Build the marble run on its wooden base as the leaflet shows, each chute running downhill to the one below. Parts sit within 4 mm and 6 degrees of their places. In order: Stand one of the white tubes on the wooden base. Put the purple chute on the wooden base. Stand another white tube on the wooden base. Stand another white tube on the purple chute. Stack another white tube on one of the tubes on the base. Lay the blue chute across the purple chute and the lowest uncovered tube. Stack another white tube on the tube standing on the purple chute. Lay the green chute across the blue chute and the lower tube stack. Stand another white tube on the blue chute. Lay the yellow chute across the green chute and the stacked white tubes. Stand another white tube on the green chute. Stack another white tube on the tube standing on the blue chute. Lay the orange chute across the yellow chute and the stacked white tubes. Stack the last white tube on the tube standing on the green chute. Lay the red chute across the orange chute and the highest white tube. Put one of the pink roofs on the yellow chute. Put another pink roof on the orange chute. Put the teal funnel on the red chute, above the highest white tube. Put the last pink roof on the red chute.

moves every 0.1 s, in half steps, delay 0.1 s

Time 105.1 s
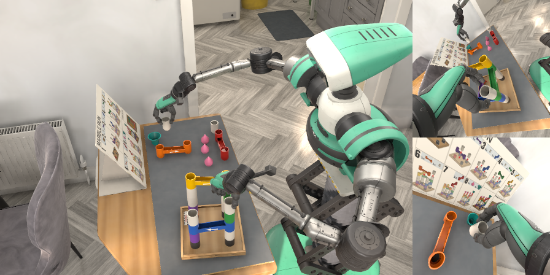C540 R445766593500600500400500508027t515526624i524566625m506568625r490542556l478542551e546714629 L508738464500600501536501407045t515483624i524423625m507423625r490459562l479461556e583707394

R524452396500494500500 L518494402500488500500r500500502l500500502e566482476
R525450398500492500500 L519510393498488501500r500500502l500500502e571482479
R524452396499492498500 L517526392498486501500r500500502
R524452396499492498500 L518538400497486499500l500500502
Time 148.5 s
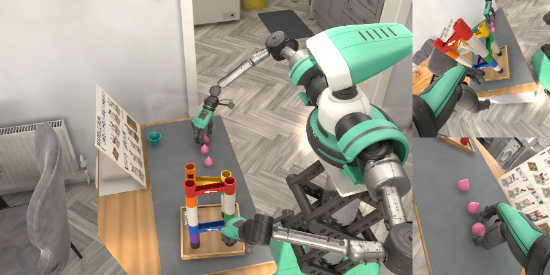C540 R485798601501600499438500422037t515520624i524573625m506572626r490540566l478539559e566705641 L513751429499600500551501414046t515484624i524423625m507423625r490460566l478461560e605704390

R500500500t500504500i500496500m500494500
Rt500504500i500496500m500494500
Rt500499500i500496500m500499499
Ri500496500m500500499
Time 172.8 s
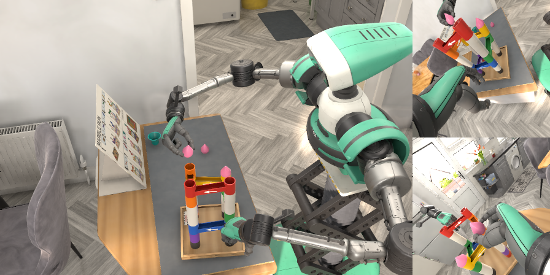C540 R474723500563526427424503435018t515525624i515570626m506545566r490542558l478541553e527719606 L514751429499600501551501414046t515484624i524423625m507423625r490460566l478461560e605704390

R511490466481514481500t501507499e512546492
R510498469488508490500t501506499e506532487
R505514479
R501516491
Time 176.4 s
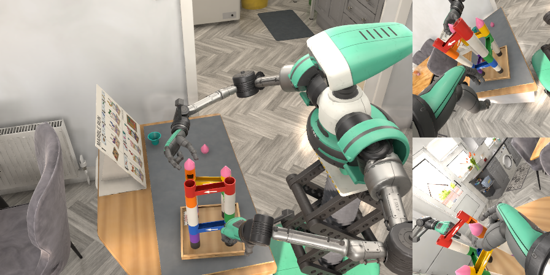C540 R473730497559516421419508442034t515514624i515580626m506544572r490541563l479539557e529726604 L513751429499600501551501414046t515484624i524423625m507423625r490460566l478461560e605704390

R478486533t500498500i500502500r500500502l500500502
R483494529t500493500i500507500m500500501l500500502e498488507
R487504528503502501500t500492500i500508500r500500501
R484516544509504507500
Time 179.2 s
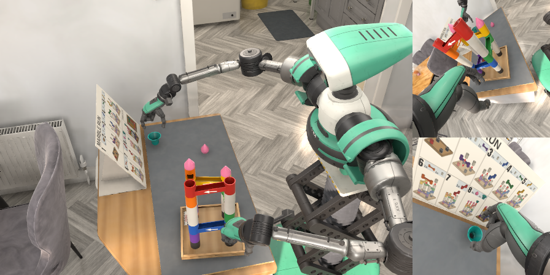C540 R429775598501600497400501497046t515505624i515588626m506544574r490540566l479539560e534713619 L513751429499600500551501414046t515484624i524423625m507423625r490460566l478461560e605704390

R494524513
R498512505
R500504500
hold
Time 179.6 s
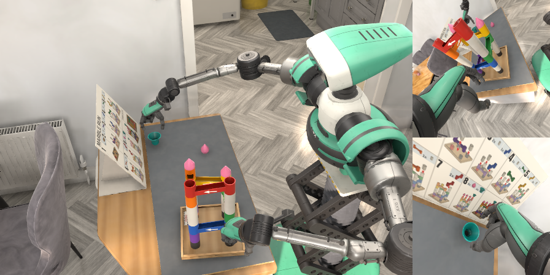C540 R428779601501600499400501498046t515505624i515588626m506544574r490540566l479539560e534714618 L513751429499600500551501414046t515484624i524423625m507423625r490460566l478461560e605704390

hold
Ri500501500
R500500500t500498500i501503500m500500504
Rt500493500i503509500m499505522
Rt500487500i506513500m498528544
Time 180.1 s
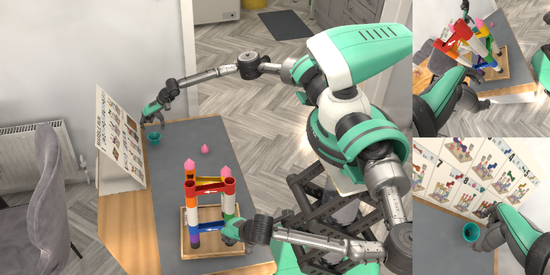C540 R428780601501600499400501498048t515504624i516590626m506544577r490540566l479539560e534714618 L513751429499600500551501414046t515484624i524423625m507423625r490460566l478461560e605704390

Rt500485499i506511500m498551545
Ri506509498m498551528
Rm503538509
Rm502519500
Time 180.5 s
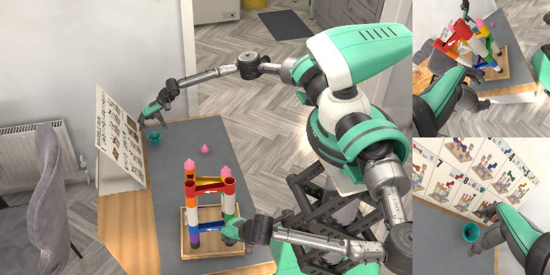C540 R428780601501600499400501498095t515489623i523604625m504593625r490540566l479539560e534714618 L513751429499600500551501414046t515484624i524423625m507423625r490460566l478461560e605704390

Ri500501500
hold
hold
R500506500t500508501i500492501m501495500
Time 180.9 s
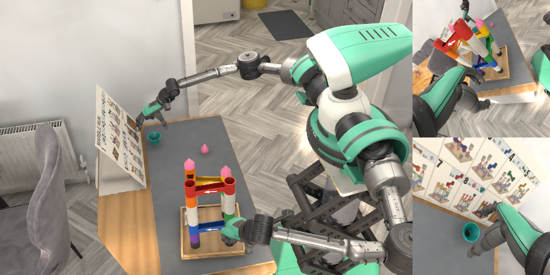C540 R428780601501600499400501498096t515488623i524606624m506606625r490540566l479539560e534714618 L513751429499600500551501414046t515484624i524423625m507423625r490460566l478461560e605704390

R500514500t500514501i500488501m501489500
R500518500t500515501i500488501m500487501
R500520500t500506500i500490500m500488500
R500534500t500504500i500495500m500495500
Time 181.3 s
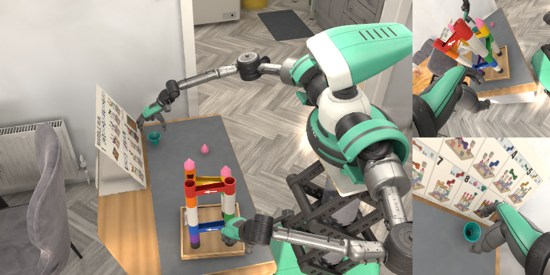C540 R428782601501600499400501498077t515502624i524594626m506595625r490540566l479539560e533715617 L513751429499600500551501414046t515484624i524423625m507423625r490460566l478461560e605704390

R500548500t500503500i500501500m500500499e492512484
R500550500t500508500i500499500m500499500r500500499l500500499
R498540501t499503500i500498500m500497500r500501500l501500500
R502532499t499505500i500496500m500495501r500500501l501500500
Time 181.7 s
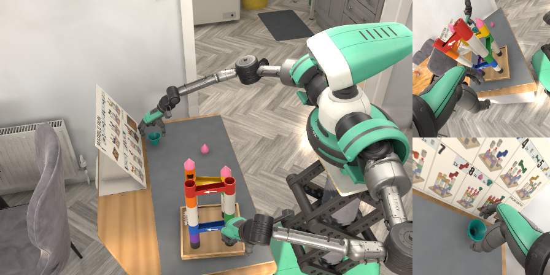C540 R428791601501600499400501498069t515507624i524591626m506591625r490540566l479539559e532718614 L513750429499600500551501414046t515484624i524423625m507423625r490460566l478461560e605704390

R500518500t500504500i500496500m500495500r500500501
R500506500i500496500m500495500
Rt500504500i500496500m500495500
Rt500504500i500496500m500495500
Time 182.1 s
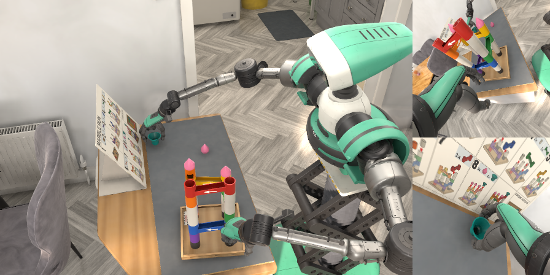C540 R428795600501600499400501498059t515511624i523586626m506585625r490540566l479539560e531720613 L513751429499600500551501414046t515484624i524423625m507423625r490460566l478461560e605704390

Rt500504500i500495500m500495500
Rt500503500m500495500
R500500500t500503500i500495500m500495500
Rt500503500i500495500m500495500
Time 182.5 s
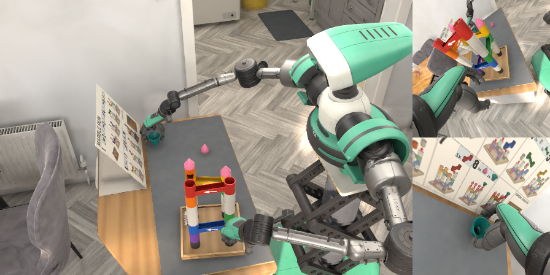C540 R428795600501600499400501498050t515515624i523580626m506579625r490540566l479539560e531720613 L513751429499600500551501414046t515484624i524423625m507423625r490460566l478461560e605704390

R500500500t500504500i500495500m500495500
Rt500504500i500495500m500495500
Rt500504500i500495500m500495500
Rt500504500i500495500m500495500
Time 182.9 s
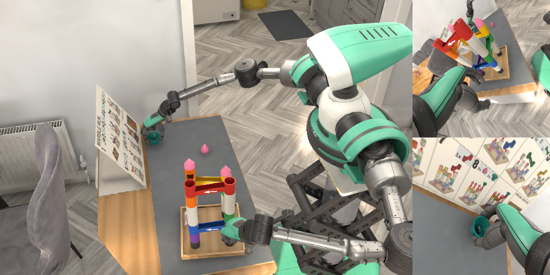C540 R428795600501600499400501498040t515519624i523575626m506573625r490540566l479539560e531720613 L513751429499600500551501414046t515484624i524423625m507423625r490460566l478461560e605704390

Rt500501500i500499500m500499500
Rt501511498i500495499m500496498r500500498l500500499
Rt502521495i499491498m500491497r500500497l500500497
Rt502526493i499488497m499488496
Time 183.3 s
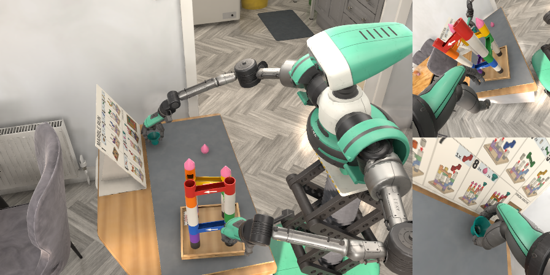C540 R428795600501600499400501498035t515522624i524572625m506572625r490540565l479539559e531720613 L513751429499600500551501414046t515484624i524423625m507423625r490460566l478461560e605704390

Rt502523494r500500497
Rt502523494i499487497m499487495r500500497l500500498
Rt502522494l501500498
R500498500m500487496r500500497l501501498
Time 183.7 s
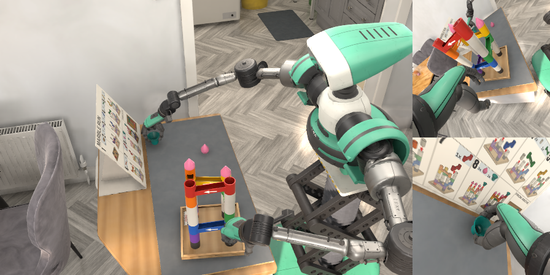C540 R428795600501600499400501498033t515523623i524571625m506571625r490540561l479539556e531720613 L513751429499600500551501414046t515484624i524423625m507423625r490460566l478461560e605704390

R502488499i498488498r500500497l500501498
R504472494
R515456476r500501497l500500498
R526444455500498500500
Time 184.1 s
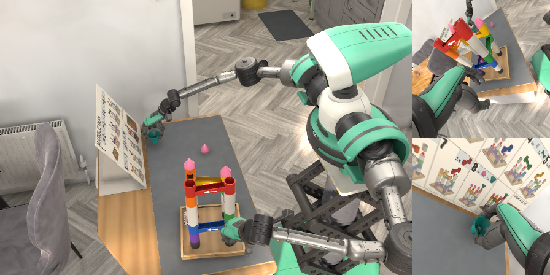C540 R429790599501600499400501498033t515524623i524571625m506571625r491540559l479540553e533717616 L513751429499600500551501414046t515484624i524423625m507423625r490460566l478461560e605704390

R540438433l500501498
R546434420500498500500
R550436414500496500500r499501499
R550438414500496500500e513474519
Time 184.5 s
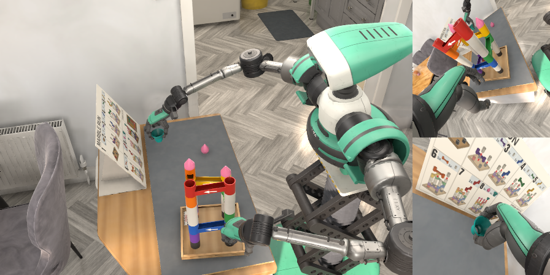C540 R438777584500600500400500496033t515524623i524571625m506571625r490541557l478541552e538712623 L514751429499600501551501414046t515484624i524423625m507423625r490460566l478461560e605704390

R551440412500496500500
R551440410498496501500r500502499l500501499
R551438412498496501500
R551440412500496500500
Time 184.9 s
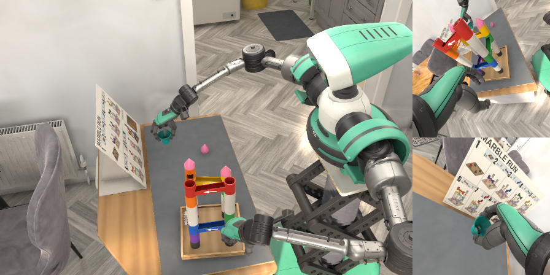C540 R448765567498600499400498494033t515524623i524571625m506571625r490543556l478542551e539708624 L513751429499600501551501414046t515484624i524423625m507423625r490460566l478461560e605704390

R551440410500496500500
R550442408499496498500e479484482
R551442410499496498500e475482477
R551442410500496500500e471484472
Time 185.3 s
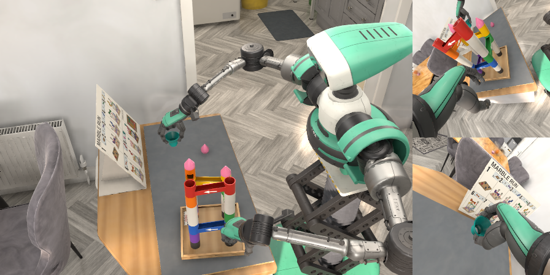C540 R459753549498600499400498491033t515524623i524571625m506571625r490543556l478542551e535706621 L513751429499600500551501414046t515484624i524423625m507423625r490460566l478461560e605704390

R551442412500496500500e469486466
R551442412500496500500e467486461
R551442410500496500500e464482453
R552444409500496500500e462480448
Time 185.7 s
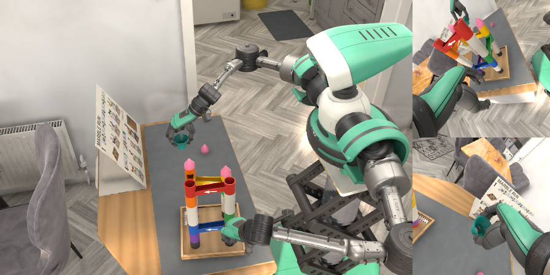C540 R469741531497600499401497489033t515524623i524571625m506571625r490543556l478542551e529703614 L513750429499600500551501414046t515484624i524423625m507423625r490460566l478461560e605704390

R552444409500496500500e462478441
R551444412500496500500e464478434
R551444412501496502500e466474429
R553444411e468470422
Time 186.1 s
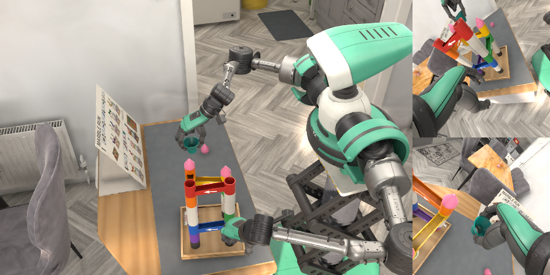C540 R480730513496600500401496486033t515524623i524571625m506571625r490543556l478542551e521698601 L513750429499600500551501414046t515484624i524423625m507423625r490460566l478461560e605703390

R552444409500496500500e471470419
R551444410498496501500e477470419
R551448410498496501500e484466412
R552446409499496503500
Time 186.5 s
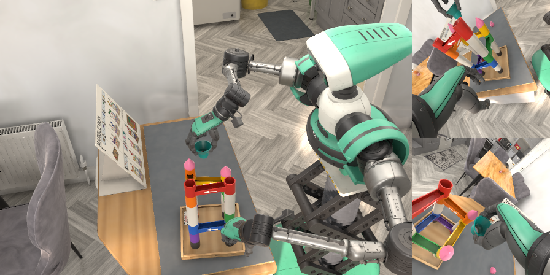C540 R490719495495600499401495484033t515524623i524571625m506571625r490543556l478542551e517691584 L513751429499600500551501414046t515484624i524423625m507423625r490460566l478461560e605704390

R554448408
R552448409501496502500e505458407
R553450411500496500500e517434417
R550454414498496501500e528420424 Le500500500
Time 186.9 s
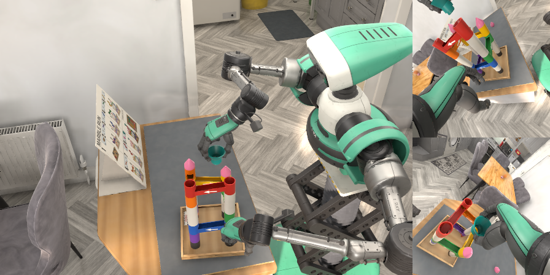C540 R501709476494600500402494481033t515524623i524571625m506571625r490543556l478542551e518682565 L513750429499600500551501414046t515484624i524423625m507423625r490460566l478461560e605704390

R542472428e527444437
R534490446e519474446
R519508470
R507516489
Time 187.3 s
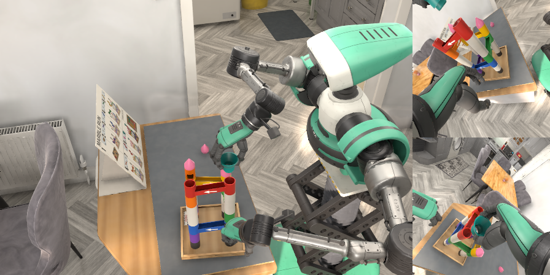C540 R509706464494600499402494480033t515524623i524571625m506571625r490543556l478542551e522674554 L514751429499600501551501414046t515484624i524423625m507423625r490460566l478461560e605704390

R500514500t501521495m500486495
hold
hold
hold
R499512498503500501500
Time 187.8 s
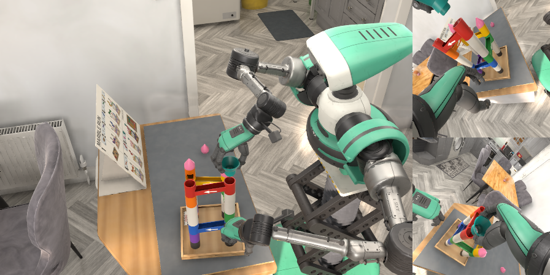C540 R509708464494600499402494480033t515523623i524571625m506571625r490543556l478542551e521675554 L513751429499600501551501414046t515484624i524423625m507423625r490460566l478461560e605704390

R499524498503500503500
R499528498
R499524498503500501500
R500522500
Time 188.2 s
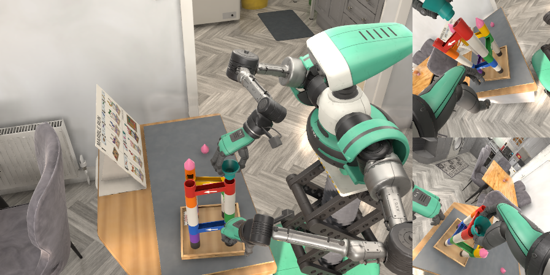C540 R508712464493600500402493480033t515523623i524571625m506571625r490543556l478542551e521677553 L513751429499600501551501414046t515484624i524423625m507423625r490460566l478461560e605704390

R500518500
R501516502
R500514500
R500512500
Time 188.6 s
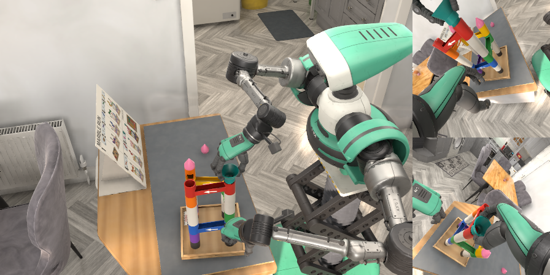C540 R508716464493600501402493480033t515523623i524571625m506571625r490543556l478542551e520679553 L513751429499600501551501414046t515484624i524423625m507423625r490460566l478461560e605704390

R502508499
R502504499
hold
hold
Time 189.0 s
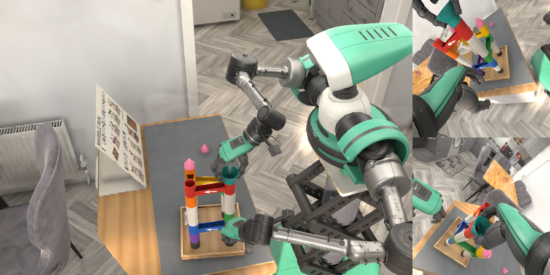C540 R508717464493600501402493480033t515523623i524571625m507571625r490543556l478542551e520679553 L514751429499600500551501414046t515484624i524423625m507423625r490460566l478461560e605704390

R500502500t501511498i499494499m500493498
Rt501500500i500499500m500499500
Rt500499500i500501500m500501500
R500500500t500499500i500502500m500502500
Rt500499500i500502500m500502500
Rt500498500i500503500m500503500
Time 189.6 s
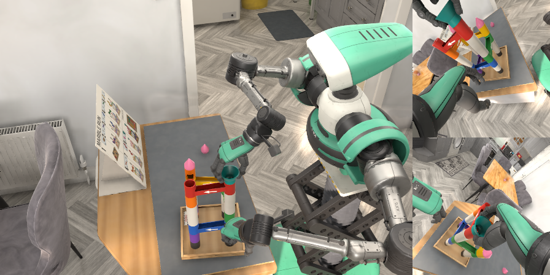C540 R508717464493600501402493480038t515521624i524574625m507573625r490543556l478542551e520679553 L513751429499600501551501414046t515484624i524423625m507423625r490460566l478461560e605704390

Rt500490500i500509500m500509500r500498504l500498503
Rt500485501i500513500m500514500l500499503
Rt500485501i500514500m500515500r500498507l501498506
Rr500500504l500499504
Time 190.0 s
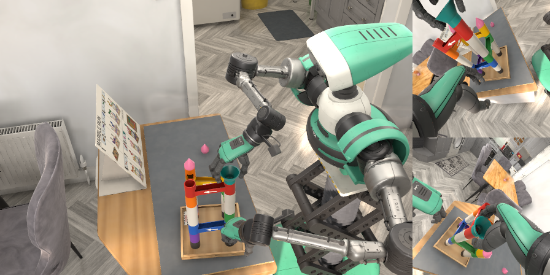C540 R508717464493600501402493480064t515508624i524586625m507586625r490541560l478541554e520679553 L513751429499600501551501414046t515484624i524423625m507423625r490460566l478461560e605704390

Rr500500504l500500503
R501496502r500500502l500500502
R503486501r500500502
R501474502r500500502
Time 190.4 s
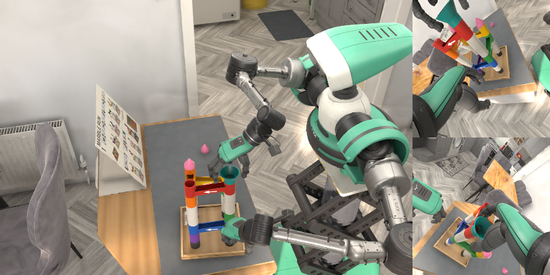C540 R508716464493600501402493480072t515503625i524590625m507591625r490541564l478540558e520679553 L513751429499600501551501414046t515484624i524423625m507423625r490460566l478461560e605704390

R499458504l501500501
R498452511r500499501e505478509
R494474538r500499501e496486537
R488508568l500499501e486504567
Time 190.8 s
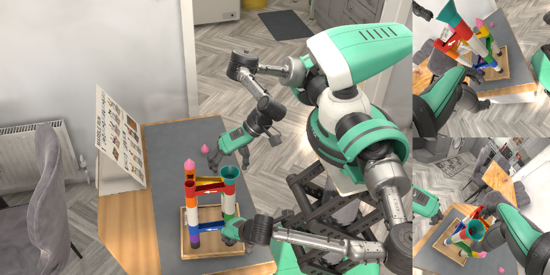C540 R508709467493600501402493480072t515503625i524590625m507591625r490540566l479540559e521675556 L514750429499600501551501414046t515484624i524423625m507423625r490460566l478461560e605704390

R481534590499500498500e479520590
R480542598t500502500i500496500m500497500
R482548600t500508500i500491500m500492500
R484548599501500497500t500511500i500488500m500488500
